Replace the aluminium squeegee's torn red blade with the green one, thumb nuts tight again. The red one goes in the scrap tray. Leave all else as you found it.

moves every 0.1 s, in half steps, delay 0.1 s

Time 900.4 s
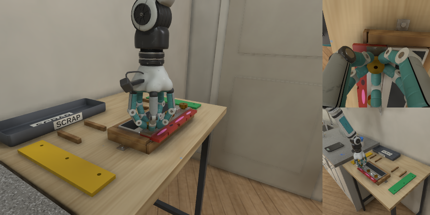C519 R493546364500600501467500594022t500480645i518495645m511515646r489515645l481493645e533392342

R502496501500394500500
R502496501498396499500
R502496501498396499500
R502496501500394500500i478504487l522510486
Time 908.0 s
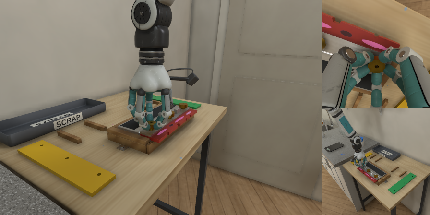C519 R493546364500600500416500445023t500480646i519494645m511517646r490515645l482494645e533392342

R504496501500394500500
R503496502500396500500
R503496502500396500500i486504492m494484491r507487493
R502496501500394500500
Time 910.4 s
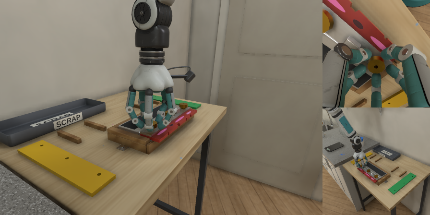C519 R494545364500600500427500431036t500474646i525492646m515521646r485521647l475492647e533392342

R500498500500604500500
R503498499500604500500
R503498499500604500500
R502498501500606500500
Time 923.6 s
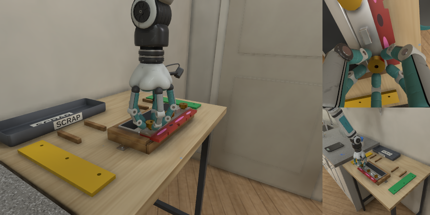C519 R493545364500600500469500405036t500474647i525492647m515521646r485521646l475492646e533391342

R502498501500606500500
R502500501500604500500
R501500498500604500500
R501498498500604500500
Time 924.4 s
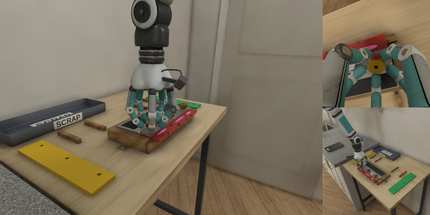C519 R494545364500600500406500533037t500474647i525492647m515522646r484522646l475492646e533391342

R503498499500604500500
R503498499500604500500
R503498499502604501500
R502498501502606501500
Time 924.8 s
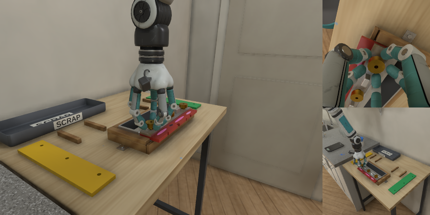C519 R494545364500600500466500594037t500474647i525492647m515522646r484522646l475492646e533391342

R500498500500606500500
R502500501500604500500
R503500499500604500500
R503498499500604500500
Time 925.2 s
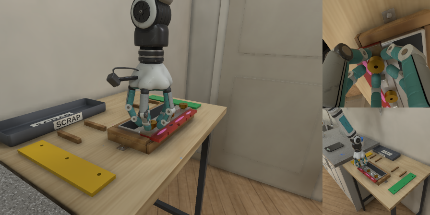C519 R493545364500600500535500594037t500474647i525492647m515522646r484522646l475492646e533391342

R503498499502604501500
R503498499502606501500
R501498498500606500500t500502500i499501500m500499500
R500498500500604500500t500505500i495502500m498496500r502497500l504501500
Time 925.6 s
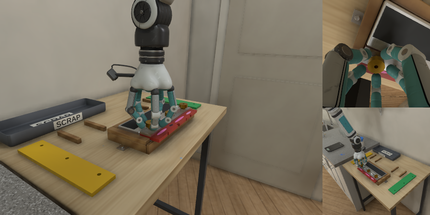C519 R494545364500600500592500540037t500474647i525492647m515522646r484522646l475492646e533391342

R502498501500602500500t500505500
R503498499500570500500t500505500i495502500m497496500r502497500
Rm497497500r503497500l504501500
R503498499500470500500t500501500r502497501
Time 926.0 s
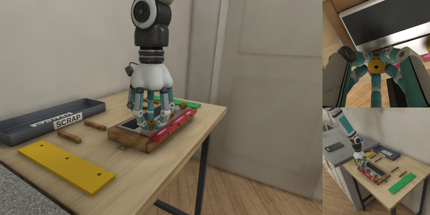C519 R493545364500600500596500471028t500479647i520493647m513518647r486519646l478493646e533391342

R503498499500424500500t500504498i495502497m497496497r502497498l504501498
R503500499500400500500t500509496i488503494m494490494r505492495l509504495
R503500499500396500500t500511495i485503492m493488493r507491493l512506493
R503498499499396502500t500510495m493489494
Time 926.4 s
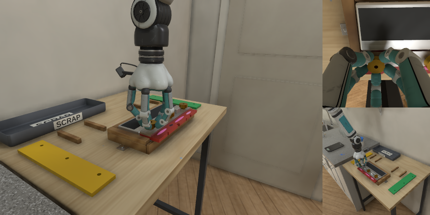C519 R493545364500600500596499528024t500481647i519495646m512516646r488516645l480493646e533391342

R503498499499394502500m493489493
R503496499500394500500i486502493
R503496499500394500500
R502498501500396500500
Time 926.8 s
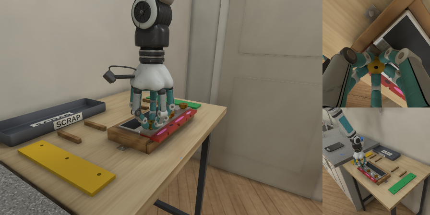C519 R494545364500600500547500588023t500481646i519495646m512516646r488516645l480493646e533391342

R502498501500396500500
R502496501500394500500t500510495i485501493l512506493
R502496501500394500500
R502498501500396500500
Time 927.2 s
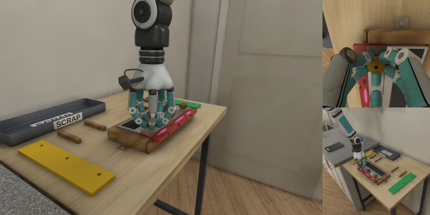C519 R494545364500600500470500595023t500481646i518495646m512516646r488516645l480493646e533391342

R502496501500396500500
R502496501500396500500
R502498501500394500500
R502498501500394500500
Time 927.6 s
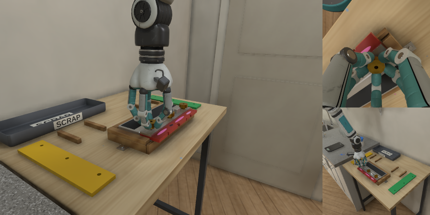C519 R494545364500600500411500546023t500481646i518494646m512516646r488516645l480494645e533391342

R500498500500396500500
R500498500500396500500
R502498501499396502500
R502498501499396502500
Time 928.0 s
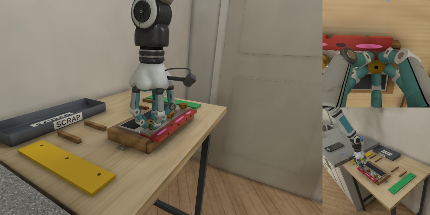C519 R494545364500600500405500468023t500481646i518494646m512516646r489516645l480494645e533391342

R500498500500394500500
R500498500500394500500t500510494i485501491m492490493r505492495
R501498498500396500500
R503498499500396500500
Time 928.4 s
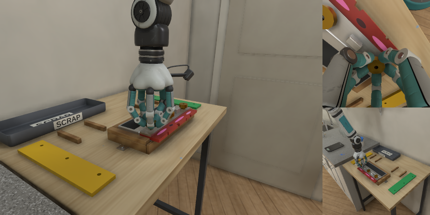C519 R494545364500600500456500410023t500481646i518494646m512516646r489517645l480494645e533391342

R503498499499394502500t500512494i483502491m490488492r506490494l514506492
R503498499499396502500i482502491r506489494l515506491
R503496499502396501500
R501494498500396500500t500512493
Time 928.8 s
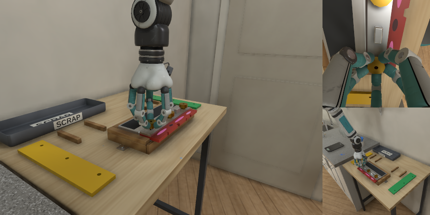C519 R494545364500600500524499403023t500481646i518494646m512516645r488517645l480494645e533391342

R501494498500414500500i482502490
R503492499500454500500
R503492499500486500500
R503494499t500509495i486500493m492491494r504493496l511505494
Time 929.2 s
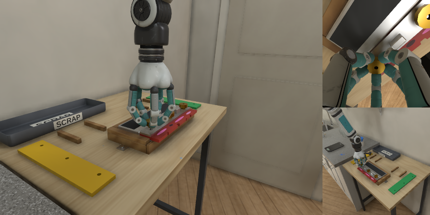C519 R493544364500600500575500434023t500482646i518494646m512516646r488517645l481494645e534390341

Rt500508496i487500494m493492495r503494497l510505494
hold
Rl511505494
R503492499501506503500
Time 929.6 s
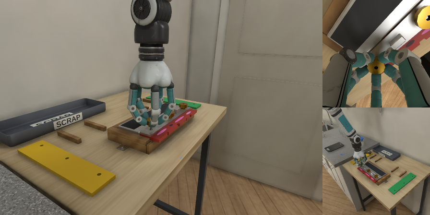C519 R494543364500600500575500434024t500481646i518494646m512516646r488517645l480494645e534390341

R503476499501520506500
R498464503503538509500
R487470513506564516500t500510495i485501492m492490493r505492496l513505493
R477482523505582521500t500511494i484501491m491488492r506490495l514506492
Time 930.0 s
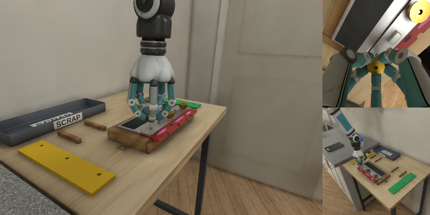C519 R493539365497600502564504423024t500481646i518494646m512516646r488517645l480494645e537386340

R471492529502584523500t500512493i482502490m490487491r507489494l516506491
R469498532500580524500
R468502534497582527500
R466504533493584532500t500512494
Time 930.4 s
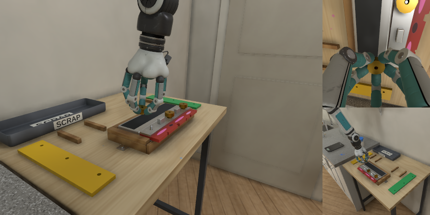C519 R485537372482598511498511401023t500482645i518495646m512516645r488517645l480494645e537386341

R463504533490586532500
R461506536484588528500
R464510536478588522500
R470508530479574513500
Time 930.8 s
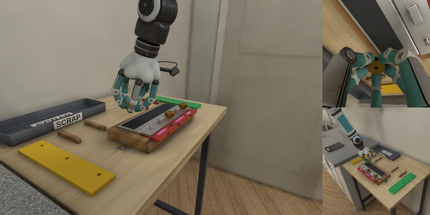C519 R478539379471594517443498418023t500482646i518495646m512516645r488517645l480494645e536389343

R475506522482556502500
R479506520481548497500
R482508519481548497500
R478512522479556495500
